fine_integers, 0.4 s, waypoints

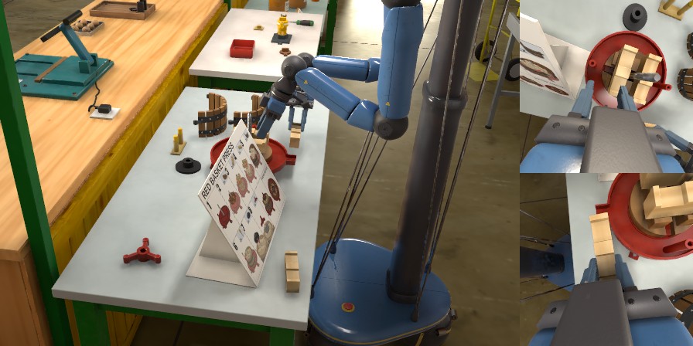R 331 -63 876, 3 57 -82, 100 5 6, 32. L 426 124 951, 39 5 -92, 12 -99 0, 45. Base. Camera 225 1673 1761, 11 -84 -53, -99 -15 3
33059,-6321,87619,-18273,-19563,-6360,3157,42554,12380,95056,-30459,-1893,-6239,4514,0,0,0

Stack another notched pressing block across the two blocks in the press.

39486,-6470,94873,-19089,-18878,-7290,0,40846,22125,94241,-28693,-7303,-6462,4514,-3,-4,-1
